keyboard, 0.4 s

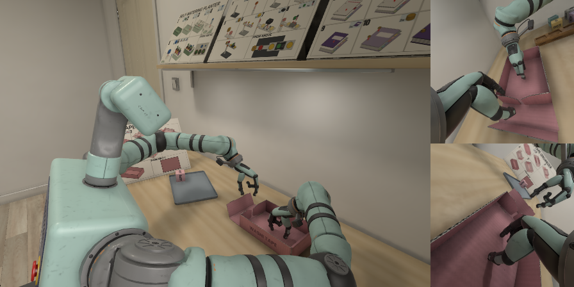R 204 541 646, 0 100 1, -64 0 77, 25, tips 13 13 104, 13 65 105, 5 36 62. L 117 462 768, -1 97 -26, -97 5 25, 20, tips 13 -17 104, 13 -62 105, 5 -37 63. Base. Camera 1314, -1 32 95, 100 2 0

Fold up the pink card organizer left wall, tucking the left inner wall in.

R> x16 index 1 0 -1 L> a26 f13 w35 k13 q27 l4 x1
